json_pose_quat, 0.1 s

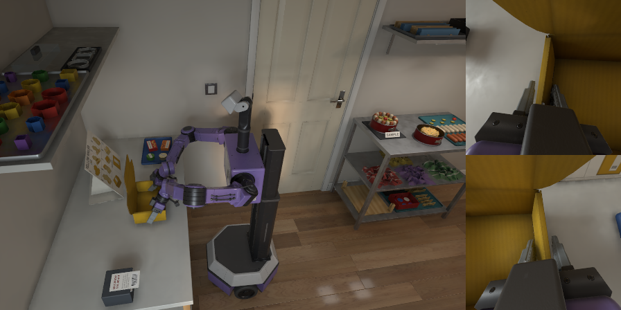R 569 -82 811, 57 -20 -79, 10 -95 31, 34. L 547 171 811, 53 30 -79, 7 -95 -31, 34. Base. Camera 286 1229 2019, -12 -79 -60, -99 12 4
{"right": {"position": [0.569, -0.082, 0.811], "rotation": [0.136, 0.942, 0.095, 0.291], "gripper": 0.034}, "left": {"position": [0.547, 0.171, 0.811], "rotation": [0.159, -0.947, 0.010, -0.278], "gripper": 0.034}, "base": [0.000, 0.000, 0.000]}

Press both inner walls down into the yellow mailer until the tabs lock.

{"right": {"position": [0.574, -0.089, 0.804], "rotation": [0.148, 0.940, 0.089, 0.296], "gripper": 0.030}, "left": {"position": [0.550, 0.178, 0.806], "rotation": [0.171, -0.944, 0.008, -0.281], "gripper": 0.030}}
